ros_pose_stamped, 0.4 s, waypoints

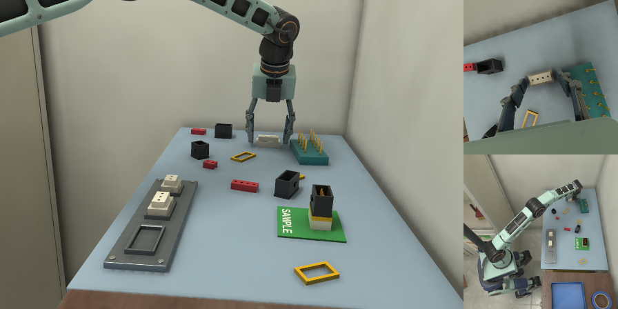R 708 323 32, 14 35 -93, 93 -37 0, 75. Base. Camera 306 -566 301, 31 90 -32, 95 -31 4
pose: {position: {x: 0.7082, y: 0.3225, z: 0.0324}, orientation: {x: -0.812, y: -0.552, z: -0.158, w: 0.105}}
gripper: {position: 0.0747}
base: {forward: 0.0000, left: 0.0000, turn_left: 0.000}

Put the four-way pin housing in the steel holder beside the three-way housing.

pose: {position: {x: 0.7083, y: 0.3226, z: 0.0322}, orientation: {x: -0.809, y: -0.556, z: -0.158, w: 0.106}}
gripper: {position: 0.0347}
base: {forward: -0.0001, left: -0.0001, turn_left: 0.000}
